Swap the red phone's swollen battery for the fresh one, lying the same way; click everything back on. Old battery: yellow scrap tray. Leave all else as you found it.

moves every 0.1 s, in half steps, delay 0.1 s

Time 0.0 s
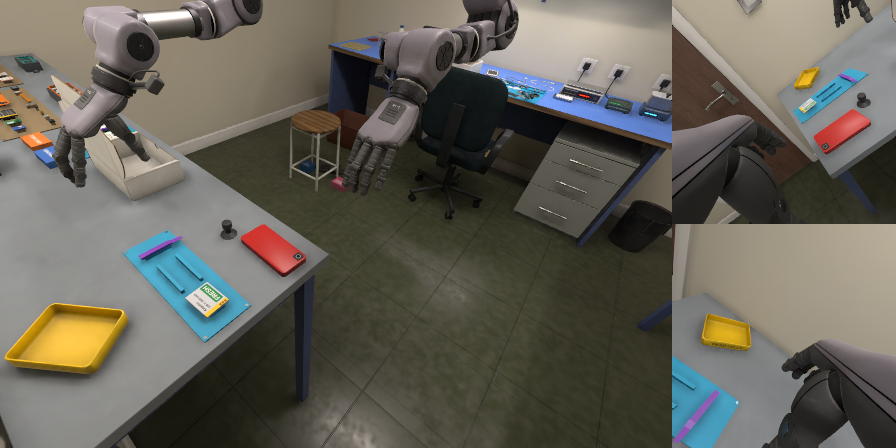C542 R401584375499600500436500423096t515488623i526605624m505606625r484606622l460602603e444528471 L523579378500600500564500577096t515512623i526395624m505394625r484394622l460398603e592527458

hold
B498502500
B492506500
B483513499
B475520499
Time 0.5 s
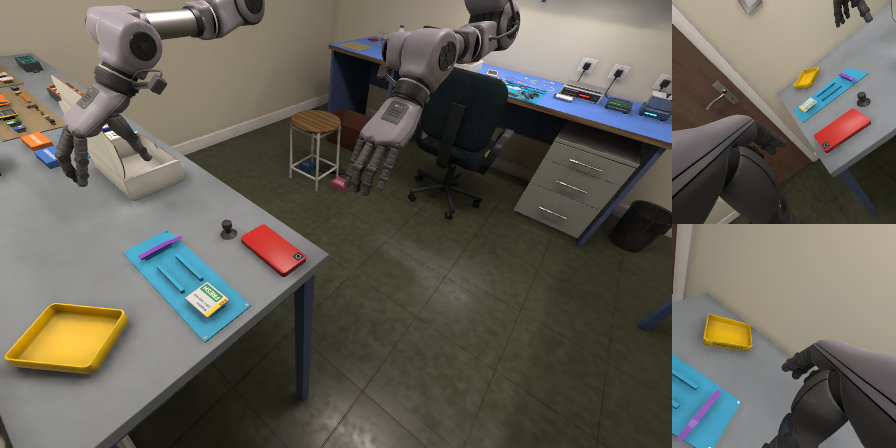C542 R403584375499600500436500423096t515488623i526605624m505606625r484606622l460602603e446528471 L525579378500600500564500577096t515512623i526395624m505394625r484394622l460398603e593527458

B467526498
B461531498
B455536498
B451540498
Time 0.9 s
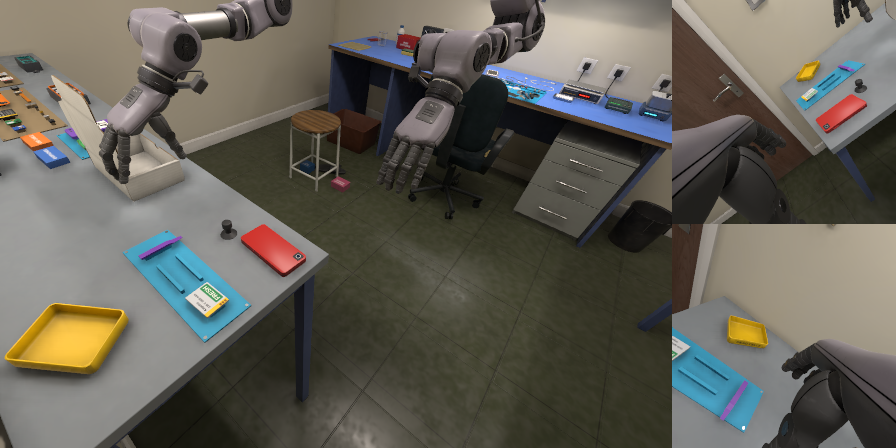C542 R421584380499600500435500424096t515488623i526605624m505606625r484606622l460602603e462528475 L542579382500600500564500577096t515512623i526395624m505394625r484394622l460398603e609527461

B448542497
B446543497
B446542498
B447542498
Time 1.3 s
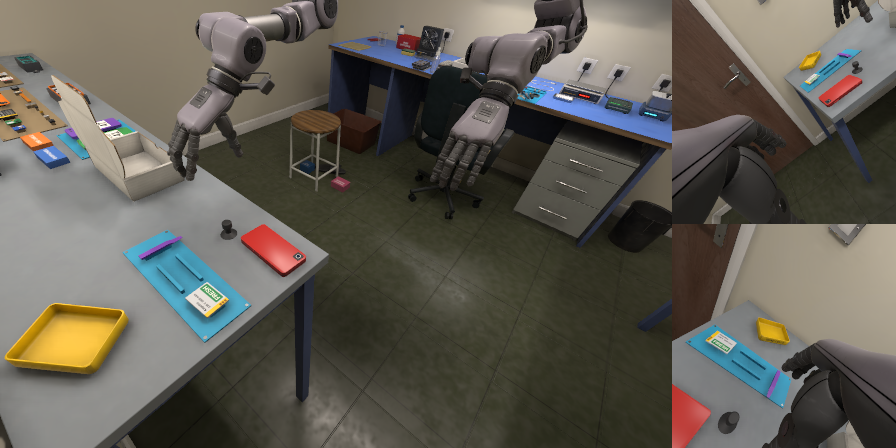C542 R448584386500600500435500424096t515488623i526605624m505606625r484606622l460602603e489528481 L570579388500600500565500576096t515512623i526395624m505394625r484394622l460398603e636527466

B449540498
B453537498
B458533498
B464529498
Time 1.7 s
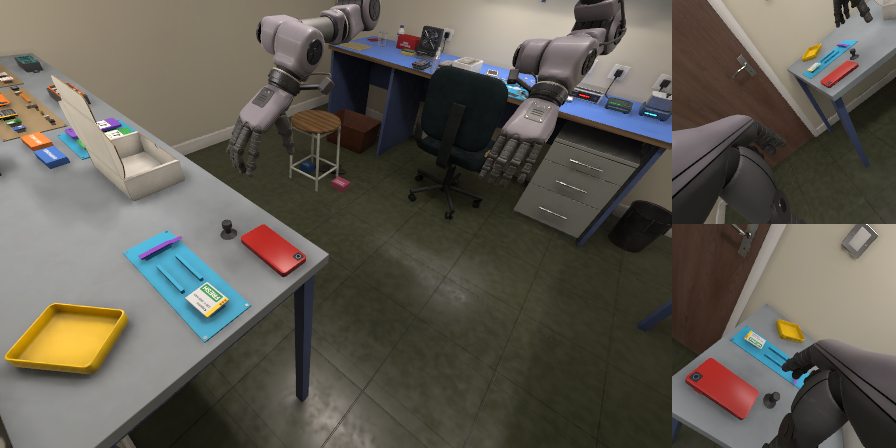C542 R475584393500600500434500425096t515488623i526605624m505606625r484606622l460602603e516528487 L596579393500600500565500576096t515512623i526395624m505394625r484394622l460398603e664527471

B470524498
B478518499
B487511499
B495504500
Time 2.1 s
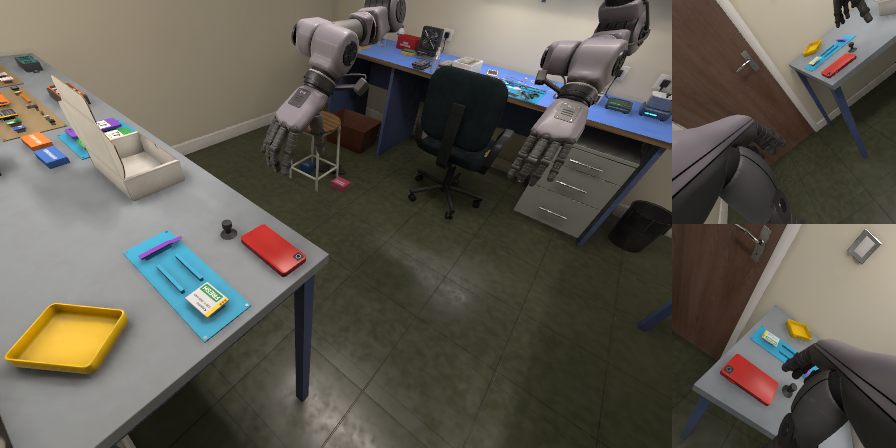C542 R489584396500600500434500425096t515488623i526605624m505606625r484606622l460602603e533528491 L611579396500600500565500576096t515512623i526395624m505394625r484394622l460398603e680527474

hold
hold
hold
hold
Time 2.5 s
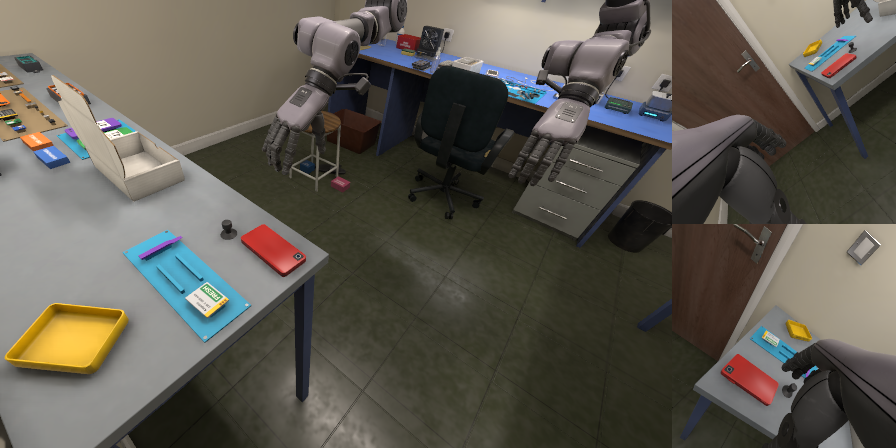C542 R489584396499600500434500425096t515488623i526605624m505606625r484606622l460602603e534528491 L611579396500600500565500576096t515512623i526395624m505394625r484394622l460398603e682527474

hold
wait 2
R496502500499502503500
R488504503498508505500
R478506505497512508500
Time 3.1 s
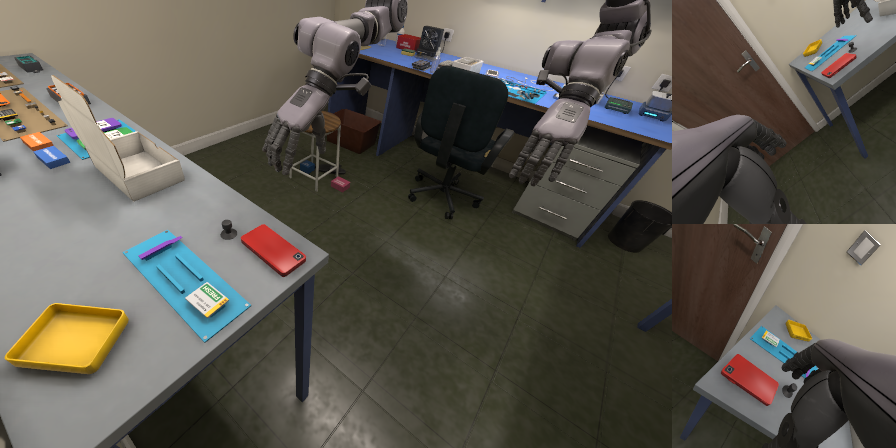C542 R489584396499600500434499425096t515488623i526605624m505606625r484606622l460602603e535528491 L611579396500600500565500576096t515512623i526395624m505394625r484394622l460398603e682527474

R470508506494516511500
R459508506491520515500
R455508507487524516500
R449504508482524520500
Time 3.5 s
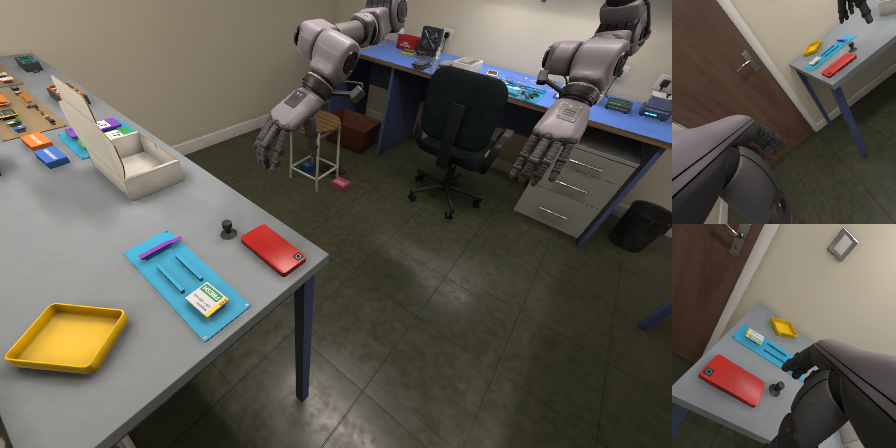C542 R482586397491600496426491434096t515488623i526605624m505606625r484606622l460602603e534528492 L611579396500600500565500576096t515512623i526395624m505394625r484394622l460398603e682527474

R445502509479524524500
R447498509476520525500
R447494507472516527500
R452490504469512526500
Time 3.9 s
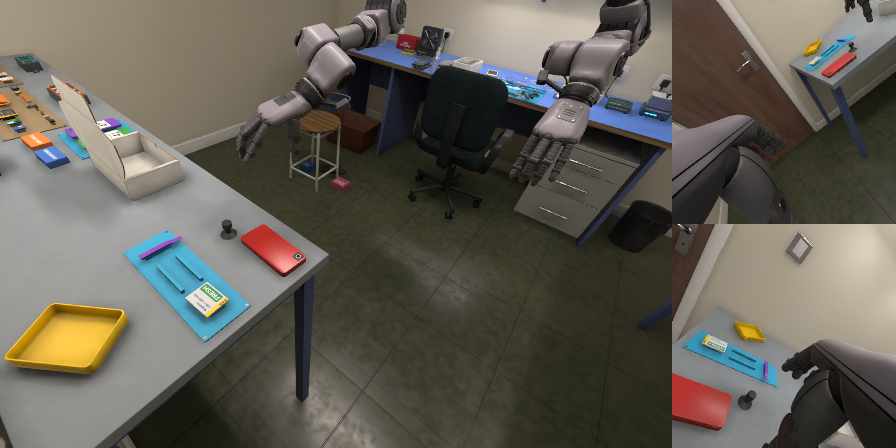C542 R470586398474595484419469450096t515488623i526605624m505606625r484606622l460602603e535529493 L611579396500600500565500576096t515512623i526395624m505394625r484394622l460398603e682527474

R457486500465506525500
R468486496464498523500
R480488493466488518500
R492488490469480513500
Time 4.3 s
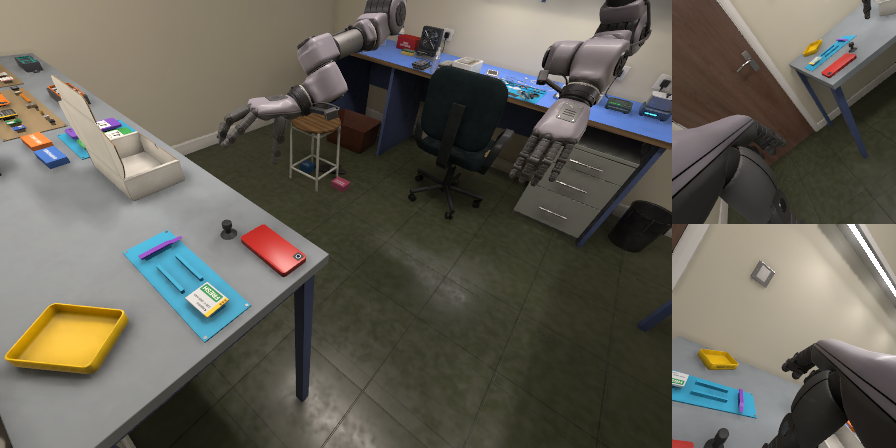C542 R461583398456583464425445464096t515488623i526605624m505606625r484606622l460602603e535530495 L611579396500600500565500576096t515512623i526395624m505394625r484394622l460398603e682527474

R500490489473474507500
R508496488479470502500
R511504489486466497500e492500501
R514512492494464490500e489498500
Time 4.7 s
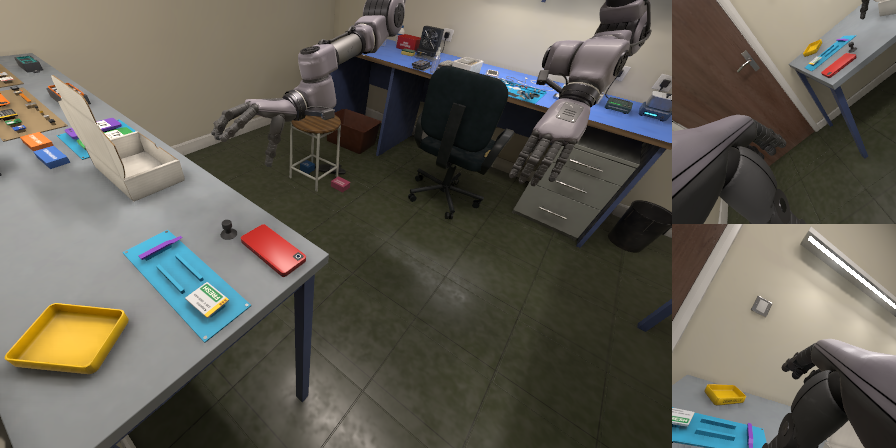C542 R461581394461571441435433463096t515488623i526605624m505606625r484606622l460602603e534531497 L611579396500600500565500576096t515512623i526395624m505394625r484394622l460398603e682527474

R516518498502466484500e488496498
R518526506509470481500
R516534513515476479500
R513540521521480476500
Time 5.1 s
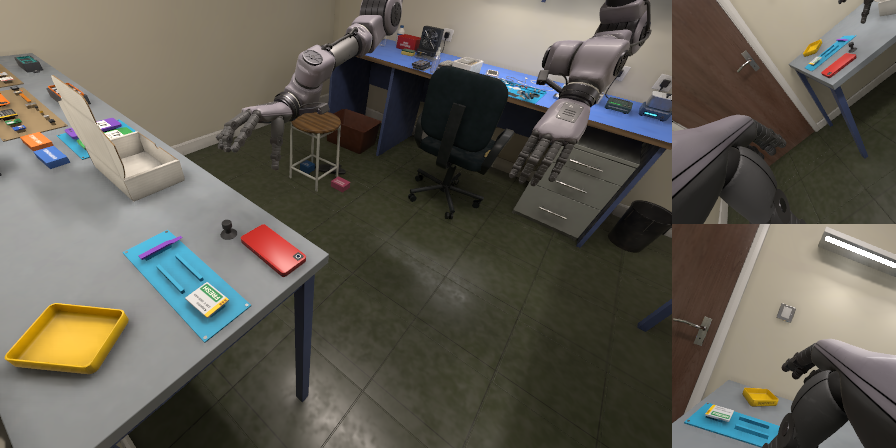C542 R465584393484574434440440447096t515488623i526605624m505606625r484606622l460602603e532530497 L611579396500600500565500576096t515512623i526395624m505394625r484394622l460398603e682526474

R506538526525486477500
R502538532527492476500
R499534535526498479500
R497532536525500483500
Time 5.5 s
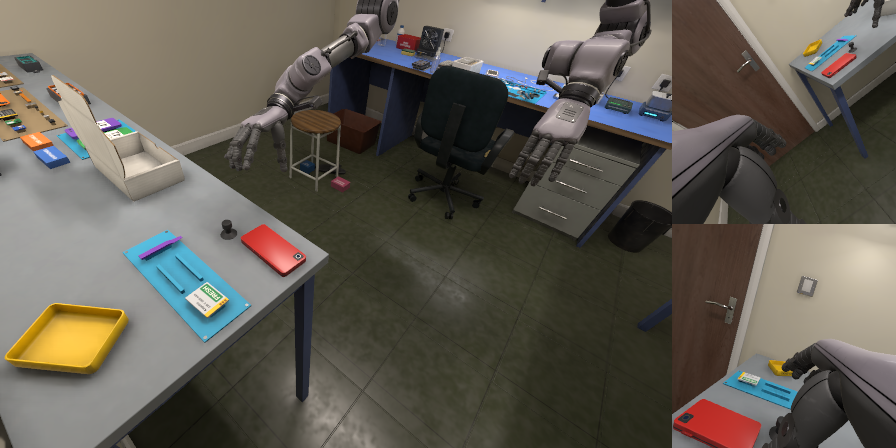C542 R468593399505585447438461432096t515488623i526605624m505606625r484606622l460602603e529529496 L611579396500600500565500576096t515512623i526395624m505394625r484394622l460398603e682526474

R496528532524502486500
R494520528521504489500
R493514525516506491500
R494512518513504495500
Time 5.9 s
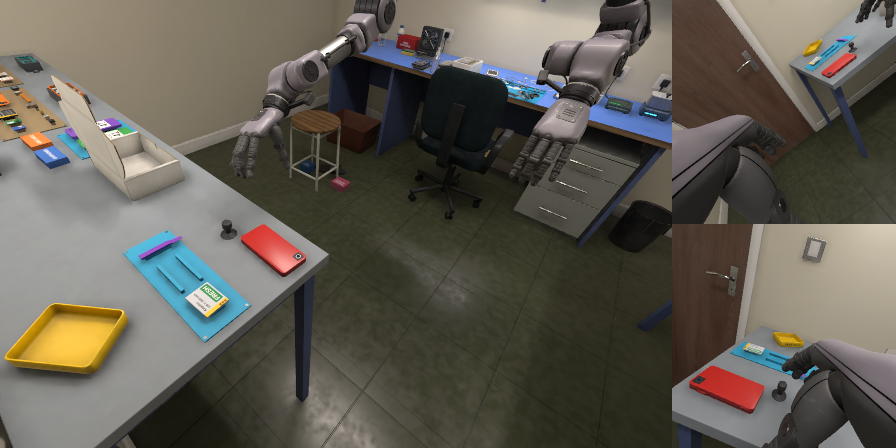C542 R467599407515591462434480428096t515488623i526605624m505606625r484606622l460602603e528529496 L611579396500600500565500576096t515512623i526395624m505394625r484394622l460398603e682526474

R496508510507502497500
hold
R501500502
hold
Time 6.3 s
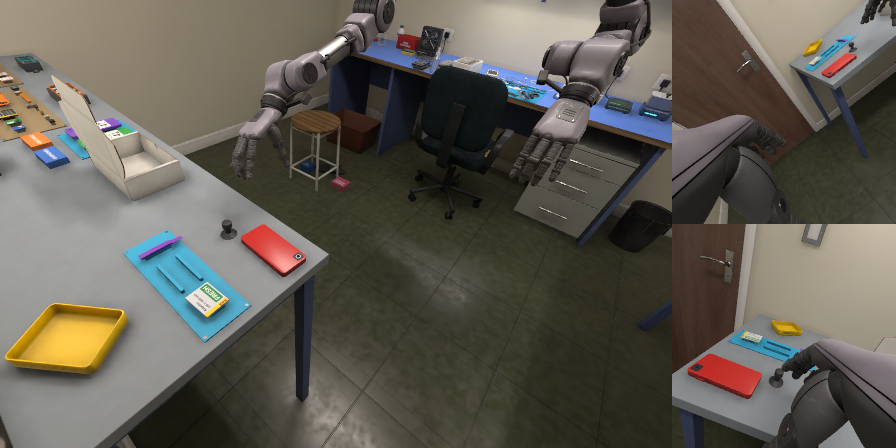C542 R467601410517593467432487428096t515488623i526605624m505606625r484606622l460602603e527529496 L611579396500600500565500576096t515512623i526395624m505394625r484394622l460398603e682526474

hold
L477506492501500502500
L452512483502500506500
L428516473504500509500
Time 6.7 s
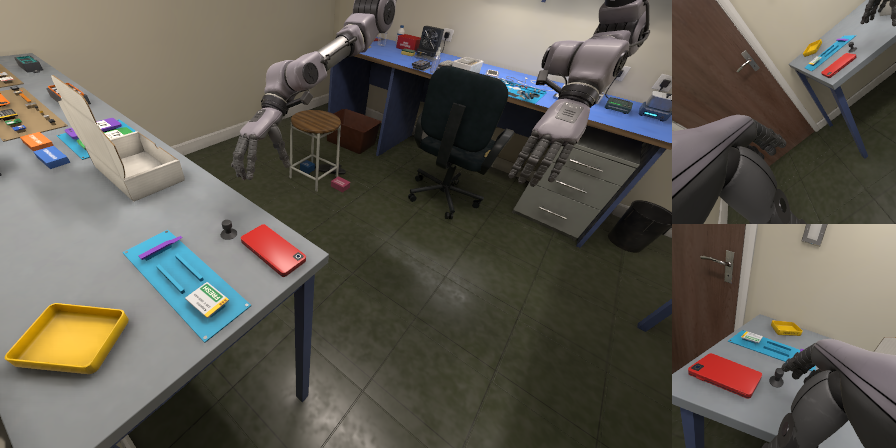C542 R467601410517593467432487428096t515488623i526605624m505606625r484606622l460602603e527529496 L609579395500600500565500576096t515512623i526395624m505394625r484394622l460398603e679528475

L417520467504500509500
L408522466502498510500
L406522465502498510500
L406524465505500511500
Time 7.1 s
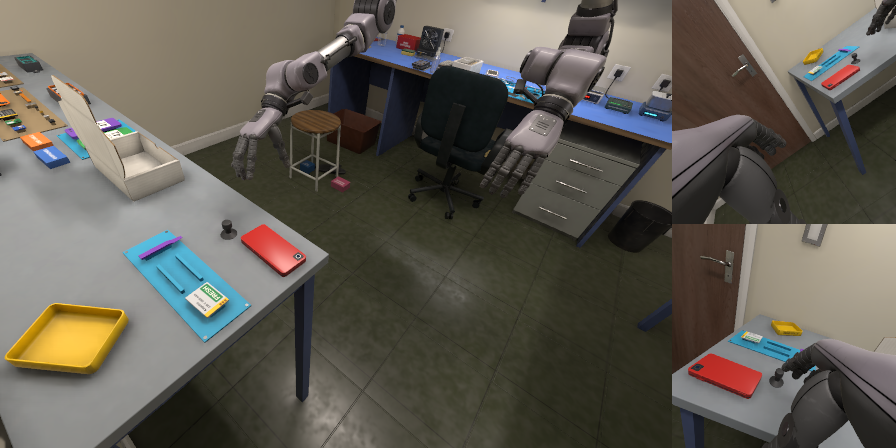C542 R467601410516593467432486428096t515488623i526605624m505606625r484606622l460602603e527529496 L592583389493600502565503576096t515512623i526395624m505394625r484394622l460398603e658538472

L405522463505500511500
L406522465503498512500
L404524466503498512500
L408524464502500510500
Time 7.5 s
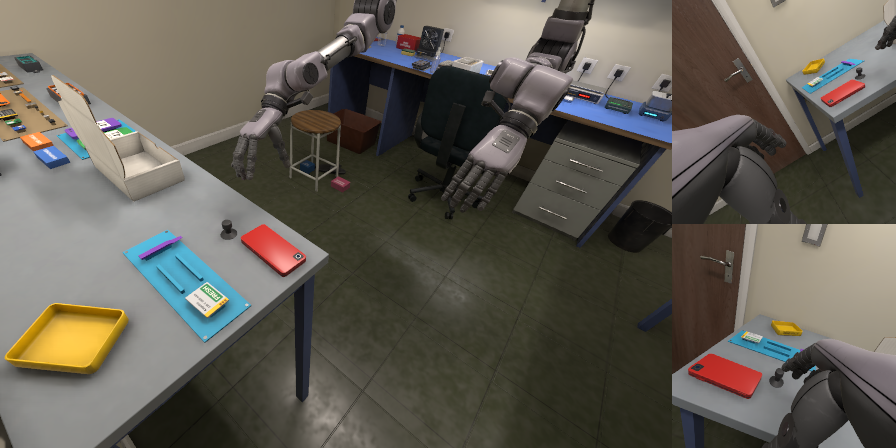C542 R467601410516593467432486428096t515488623i526605624m505606625r484606622l460602603e527529496 L571588382485599506564506577096t515512623i526395624m505394625r484394622l460398603e637542466

L408522464502500510500
L405522463503498512500
L403524464503498512500
L408524464503498512500
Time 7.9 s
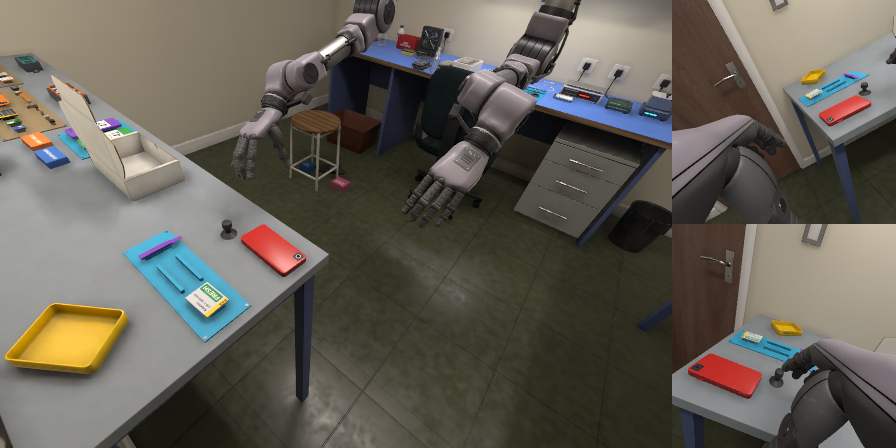C542 R467601410516593467432486428096t515488623i526605624m505606625r484606622l460602603e527529496 L550594375477597508563509577096t515512623i526395624m505394625r484394622l460398603e621541457

L408524464503498512500
L413522467502498510500
L421520470504500509500
L439516477503500507500
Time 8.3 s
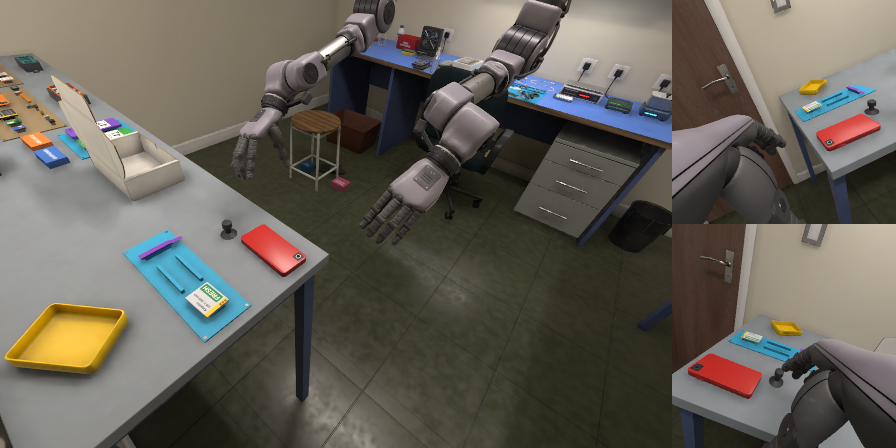C542 R467601410516593467432486428096t515488623i526605624m505606625r484606622l460602603e527529496 L530599367469595510562512578096t515512623i526395624m505394625r484394622l460398603e605535445

L458510483500498506500
L479506491
hold
hold
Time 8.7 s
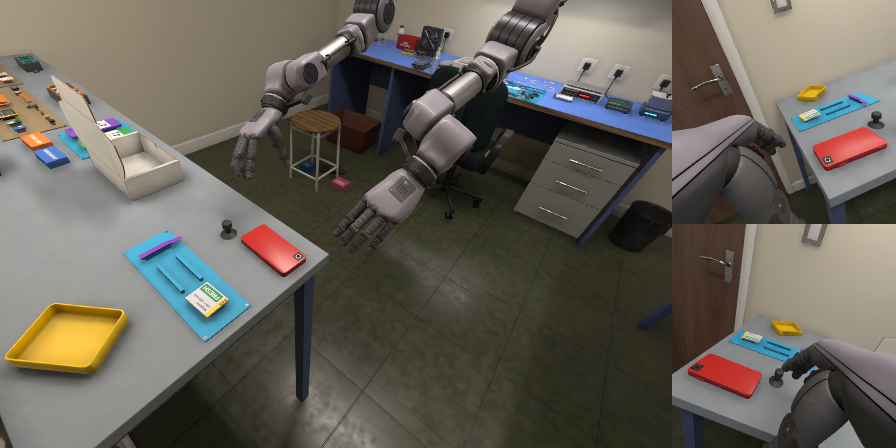C542 R467601410516593467432486428096t515488623i526605624m505606625r484606622l460602603e527529496 L520601364465593512561513578096t515512623i526395624m505394625r484394622l460398603e597529437

hold
hold
Lm500507500r500502500
Lm500533494r502520501l502508504
Lm500556473r504552487l508536505
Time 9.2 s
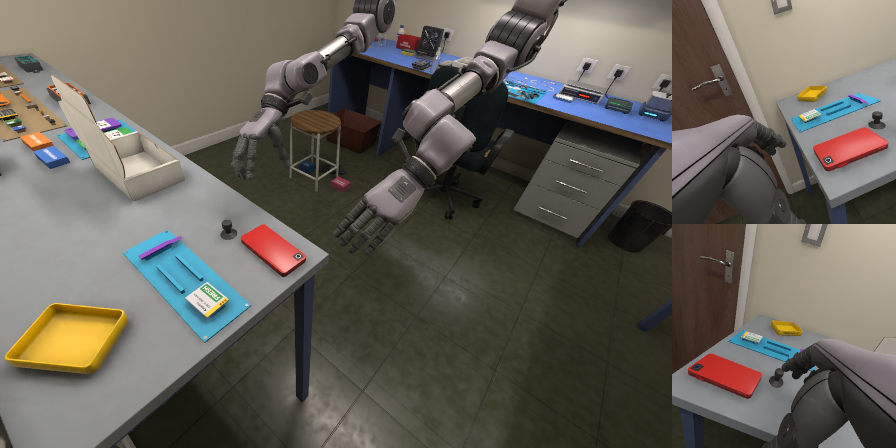C542 R467601410517593467432487428096t515488623i526605624m505606625r484606622l460602603e527529496 L520601364465593512561513578096t515512623i526395624m505395625r484394622l460398603e597529437

Li500501500m500552456r505562457l512560485
Lm500529460r503543447l511554458
Lm500509477r501515459l505528454
Lm500503492l501506472
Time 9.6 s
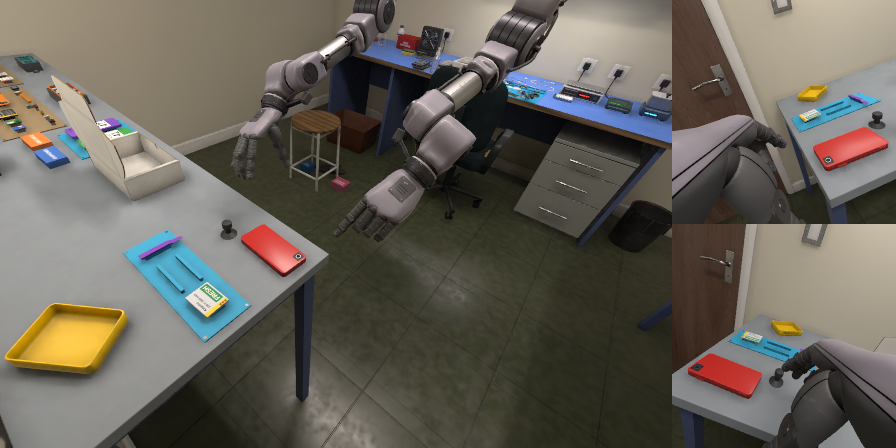C542 R467601410517593467432487428096t515488623i526605624m505606625r484606622l460602603e527529496 L520601364465593512561513578072t515512623i526396625m505455585r489459584l473458590e597529437

Lm500500495r500500494l500499490
Ll500499496
Rm500493500r500499500 Lm500499497
Rm500467494r502480500l502492504
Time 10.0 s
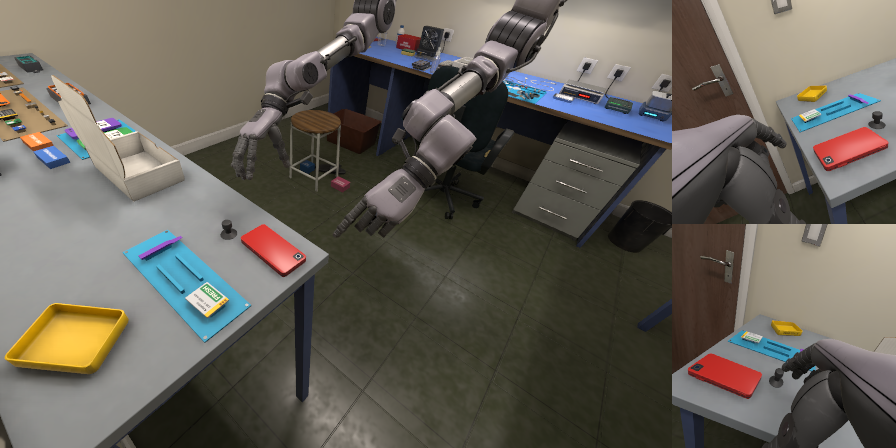C542 R467601410517593467432487428096t515488623i526605624m505606625r484606622l460602603e527529496 L520601364465593511561513578071t515512623i526396624m505456575r489460566l473463561e597529437

Rm500444473r504448487l508464505
Ri500499500m500448456r505437457l512440485
Rm500471460r503457447l511446458
Rm500491477r501484461l505472454
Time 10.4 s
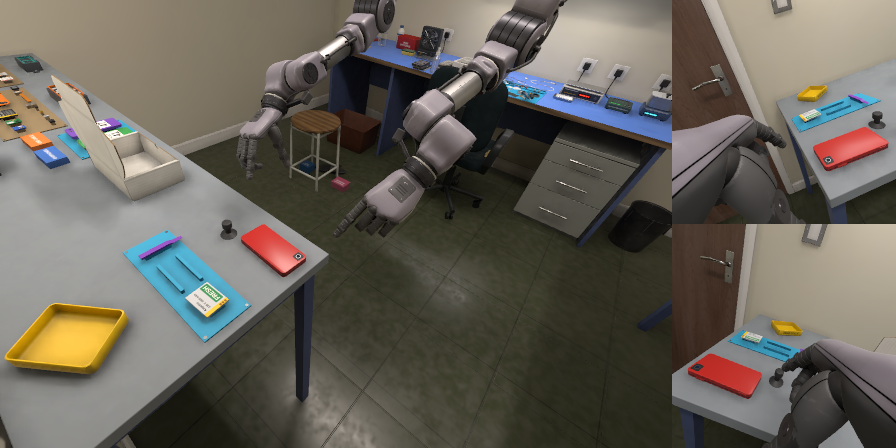C542 R467601410517593467432487428076t515488623i526605625m505552601r488555608l468565608e527529496 L520601364465593512561513578071t515512623i526396624m505456574r489460566l473462560e597529437

Rm500497492r500499483l501494472
Rm500500495r500500494l500501490
Rl500501496
Rm500501497
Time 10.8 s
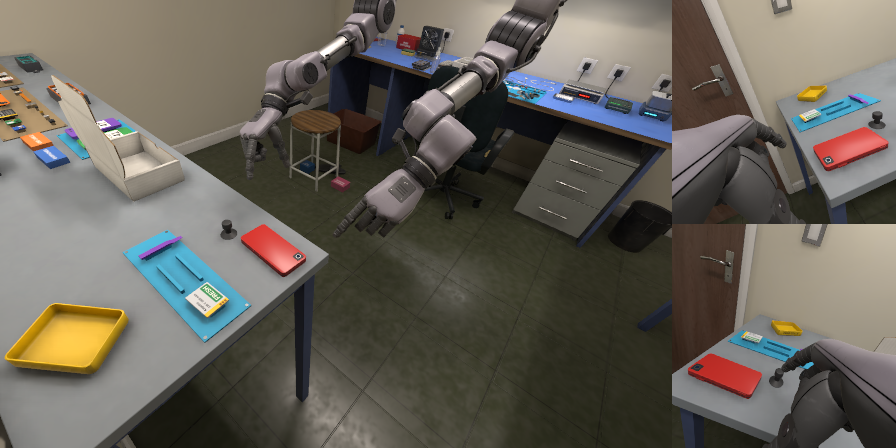C542 R467601410517593467432487428071t515488623i526604624m505543577r489540568l473537562e527529496 L520601364465593512561513578071t515512623i526396624m505456574r489460566l473462560e597529437

R500498500
Re505512502 Le502512504
Re506518504
Re506522504 Le503522507
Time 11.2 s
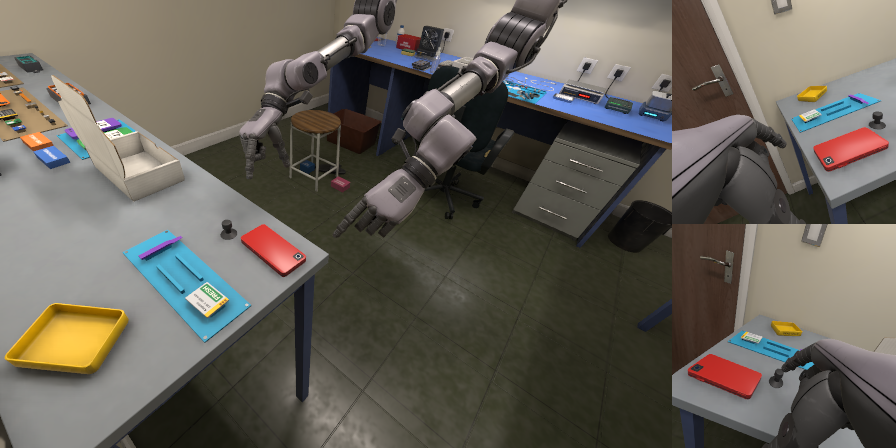C542 R467601410517593467432487428071t515488623i526604624m505544574r489540566l473538560e528530497 L520601364465593511561513578071t515512623i526396624m505456574r489460566l473462560e597530437

Re506522504 L498498501e503522507
Re508526503 Le503526507
Re509528505 Le504528509
Re508530503 Le504530509
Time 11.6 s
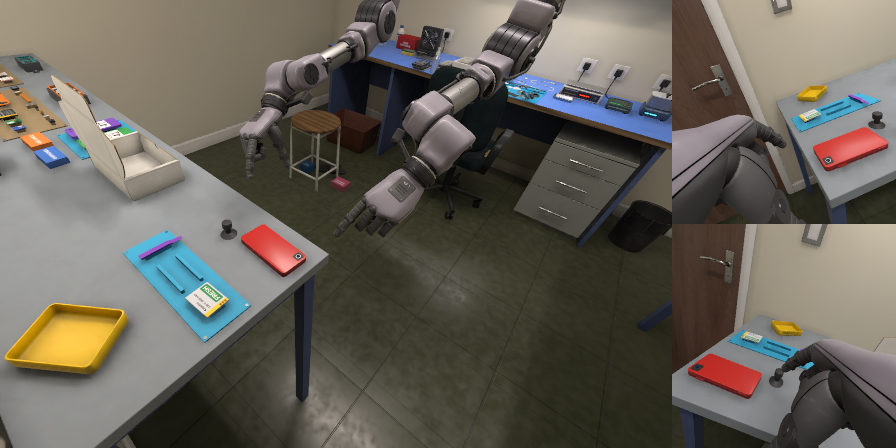C542 R467601410517593467432487428071t515488623i526604624m505544574r489540566l473538560e529535498 L520601364465593511561513578071t515512623i526396624m505456574r489460566l473462560e598535439

Re508532503 Le504532509
Re508534503 Le504536509
Re508538503 Le503538507
Re508540503 Le503540507
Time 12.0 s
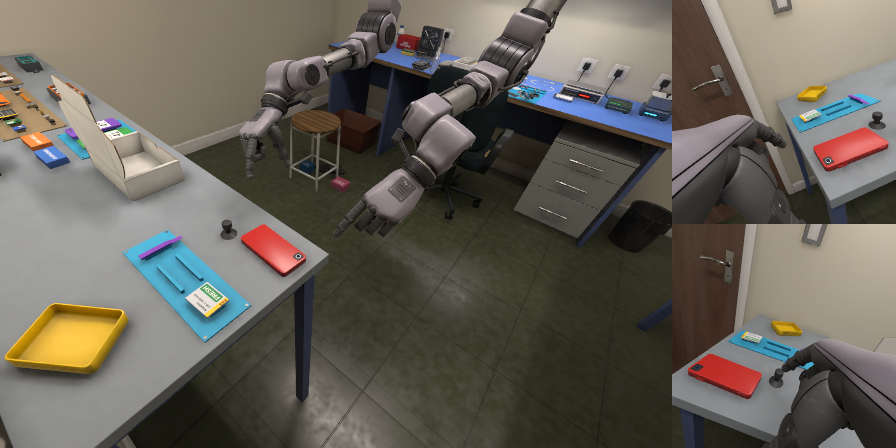C542 R467601410516593467432487428071t515488623i526604624m505544574r489540566l473538560e531541499 L520601364465593511561513578071t515512623i526396624m505456574r489460566l473462560e598541440

Re507540501 L500498500e500540506
Re506540500 Le500542506
Re506542500 Le500542504
Re504542498 Le500542504
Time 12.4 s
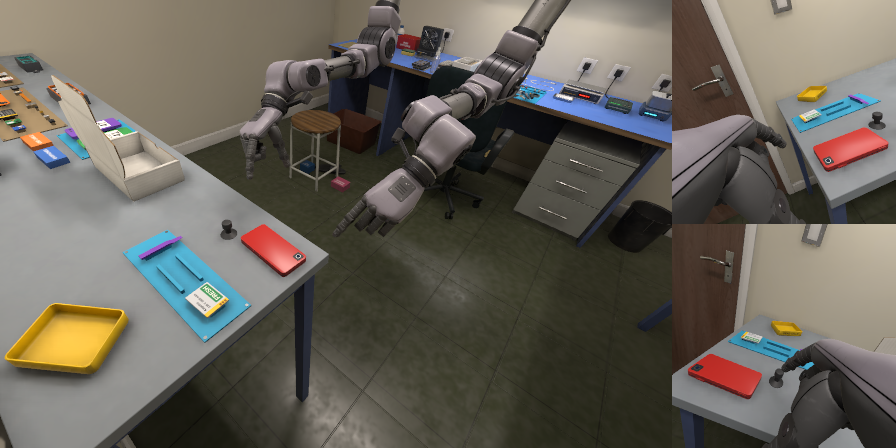C542 R467601410516593467432486428071t515488623i526604624m505544574r489540566l473538560e533550499 L520601364465593511561513578071t515512623i526396624m505456574r489460566l473462560e599550442

Re504540498 Le497542503
R500498500e503540497 Le496540502
Re502540495 Le496540502
Re502540495 Le496540500
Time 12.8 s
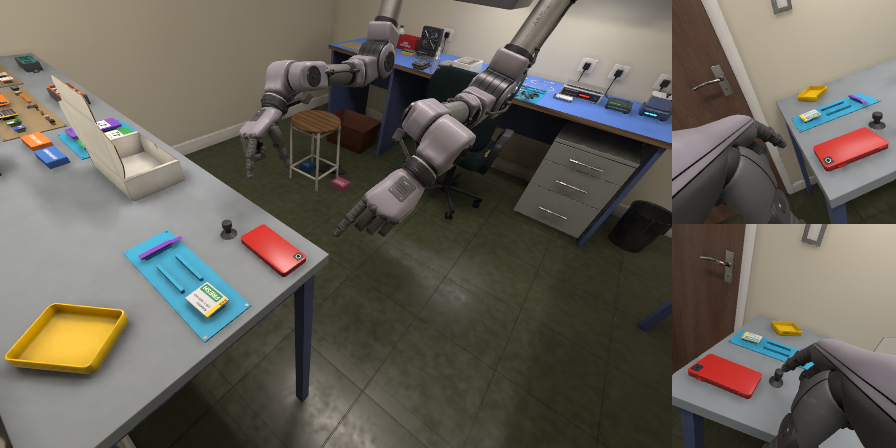C542 R467601410516593467432486428071t515488623i526604624m505544574r489540566l473538560e534559499 L520601364465593511561513578071t515512623i526396624m505456574r489460566l473462560e598559443

Re500538494 Le496538500
Re500536494 Le493538499
Re499536492 Le493538499
Re499536492 Le492536497
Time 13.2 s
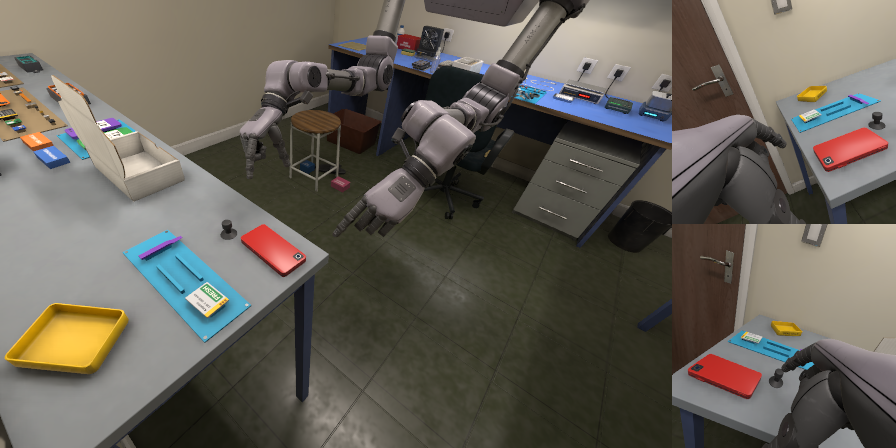C542 R467601410516593467432487428071t515488623i526604624m505544574r489540566l473538560e534567498 L520601364465593511561513578071t515512623i526396624m505456574r489460566l473462560e597567443

Re498536490 Le492536497
Re496536491 Le491536495
R497500499e495536489 Le491536495
Re495536489 Le491536493
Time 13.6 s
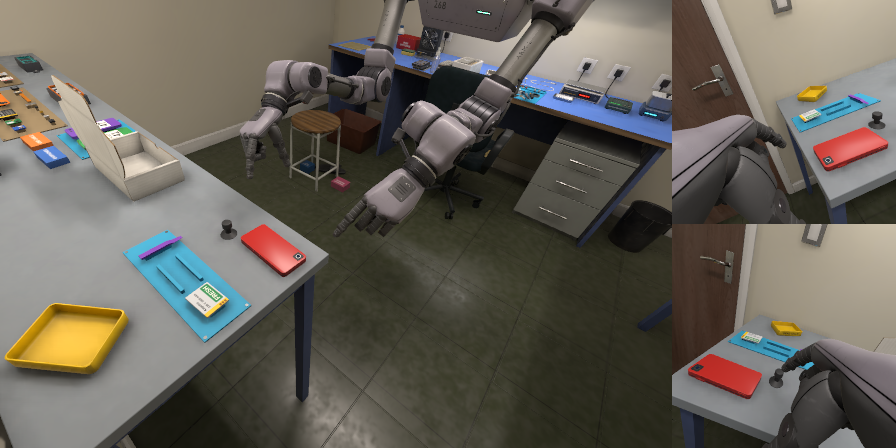C542 R467601410516593467432487428071t515488623i526604624m505544574r489540566l473538560e534575497 L520601364465593511561513578071t515512623i526396624m505456574r489460566l473462560e596575443

Re495536489 Le491536493
Re495536489 Le491534493
Re495534487 Le490534491
R500500500e495534487 Le488534492
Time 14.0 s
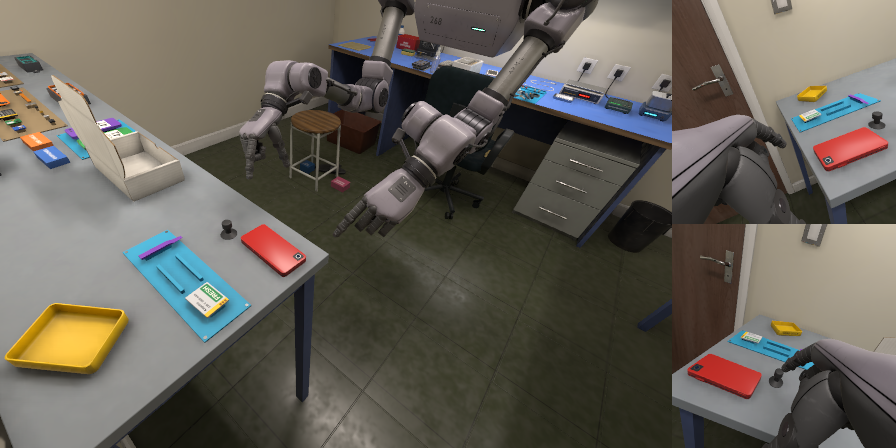C542 R467601410516593467432486428071t515488623i526604624m505544574r489540566l473538560e533583494 L520601364465593511561513578071t515512623i526396624m505456574r489460566l473462560e594583442

Re495534487 Le488534492
Re494532485 Le487532490
Re494530485 Le489530489
Re492528486 Le489530489
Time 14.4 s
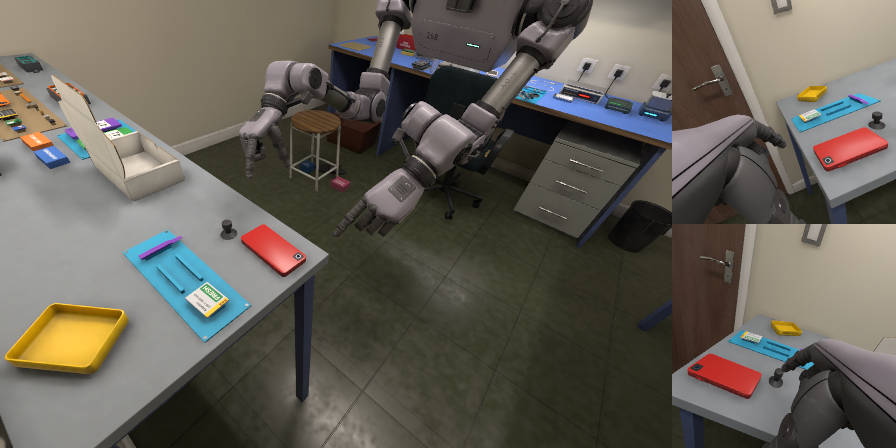C542 R467601410516593467432486428071t515488623i526604624m505544574r489540566l473538560e532590492 L520601364465593511561513578071t515512623i526396624m505456574r489460566l473462560e591590441

Re493526488 L500502500e490526491
Re494520490 Le492520490
Re494516492 Le493516492
R500502500e494516492 Le493516494
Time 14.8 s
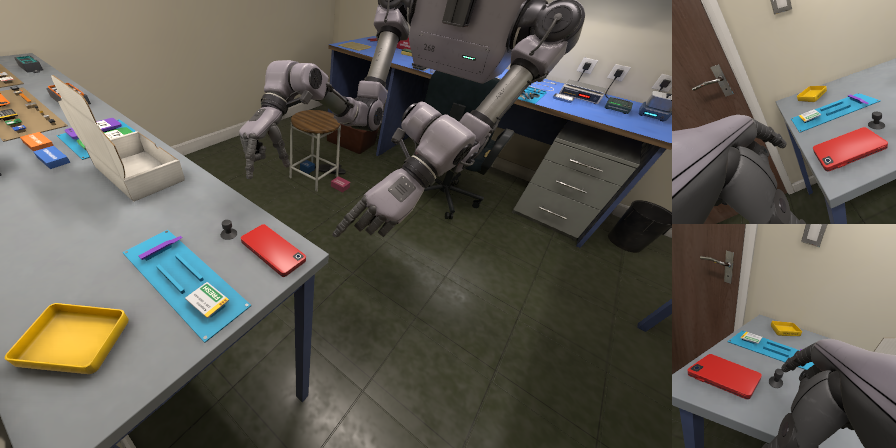C542 R467601410516593467432486428071t515488623i526604624m505544574r489540566l473538560e531596489 L520601364465593512561513578071t515512623i526396624m505456574r489460566l473462560e589596439

Re497514493 Le495514493
Re497510493 Le495512493
hold
Re498506496 Le498506496
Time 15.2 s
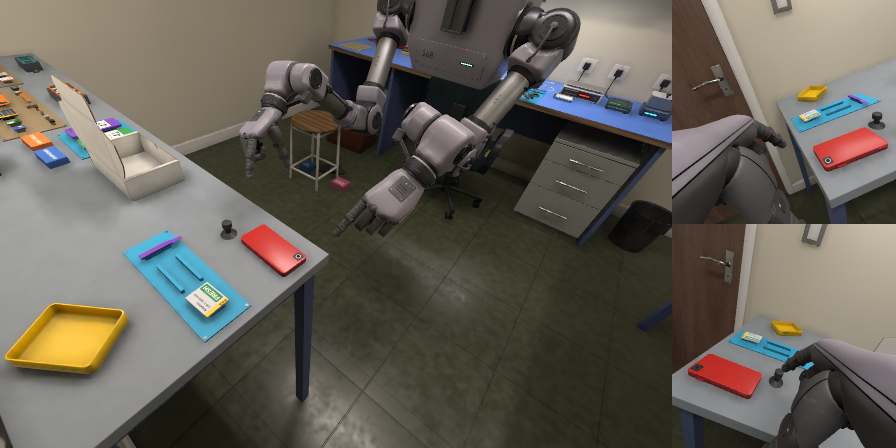C542 R467601410516593467432487428071t515488623i526604624m505544574r489540566l473538560e530599488 L520601364465593512561513578071t515512623i526396624m505456574r489460566l473462560e588599438

R500502500 L500502500
hold
hold
hold
R498508479504502498500t500502500i499494501 L479510502505500502500t500498500i499506501
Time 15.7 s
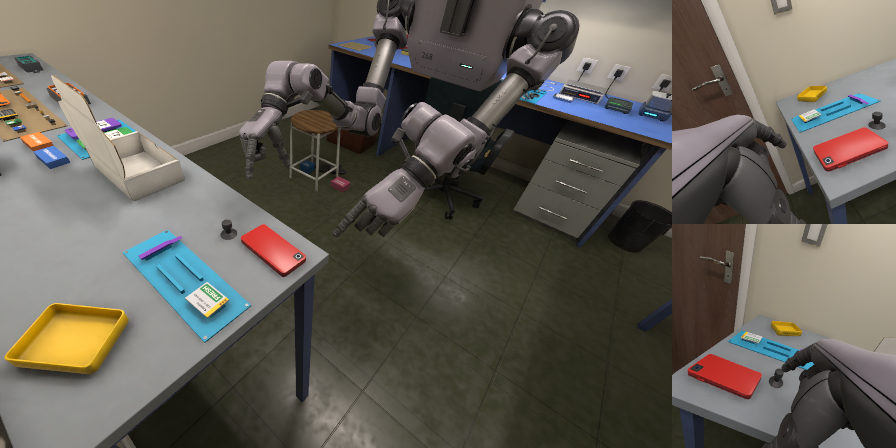C542 R467601410516593467432486428071t515488623i526604624m505544574r489540566l473538560e530599487 L520601364465593511561513578071t515512623i526396624m505456574r489460566l473462560e587599437

R495516457507504495500t500505501i499491501 L455518506510500504500t500495501i499509501
R493522431508504493500t500508501i499488501 L429522507514500507500t500492501i499508501
R493528419510506492500t500509501i499489500 L415526509516498507500t500492501i500505500
R492530412511508491500t500511500i499489500 L407530510518498506500t500491502i500507501l500500499
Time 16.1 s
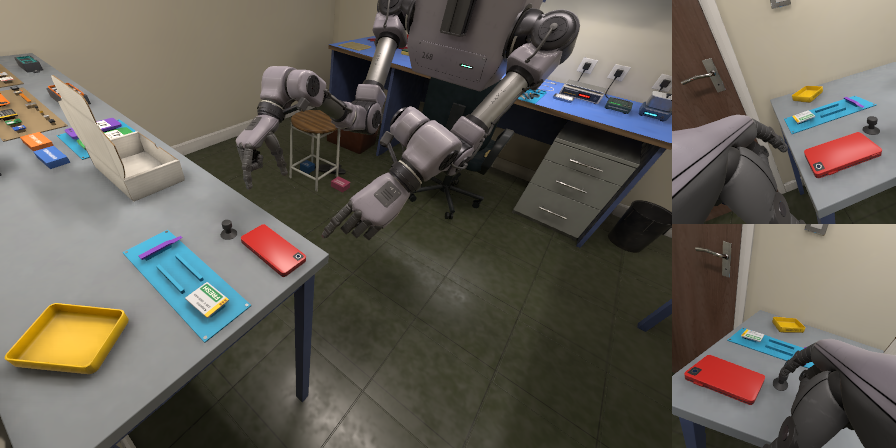C542 R466604401519594470430492429062t515493624i525595626m505544574r489540566l473538560e528595482 L511604365462591518561510579062t515507624i525404626m505456574r489460566l473462560e584597437

R491534411510508492500t500511500i499490500 L405532511515498505500t500476501i498523500m500500497r500500498l500500497
R492540423508506493500t500511500i500495500 L405530511511498500500t500498500i500503500m500501500r500499500l500500499
R494548442506504493500t500506500i500496500 L404532513508498494500t500504499i501493499m500500501r500500501l500500501
R497546467503504497500t500505500 L410532513506498493500r500500501
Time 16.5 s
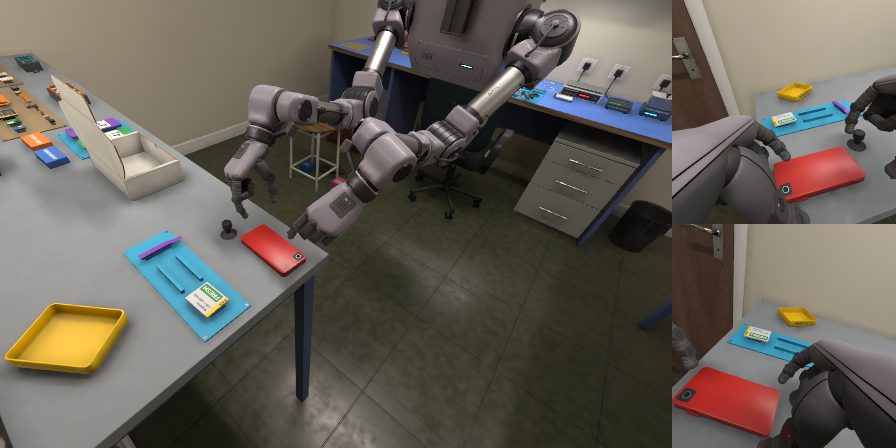C542 R464611384524594477427502432043t515506624i524583626m505544574r489540566l473538560e523582472 L491610368461588527560502580036t515490626i523420626m505456573r489460565l473462558e575588435

R498540484t500504500i500495500 L417534514503498492500
R500524496t501520498i499480497m500500498r500501498l500500498 L443534508501498493500
R500510500t500501500i500501500m500499500r500501500l500500499 L467532505500498496500
Rt500498500i501505500m500500501 L486520502
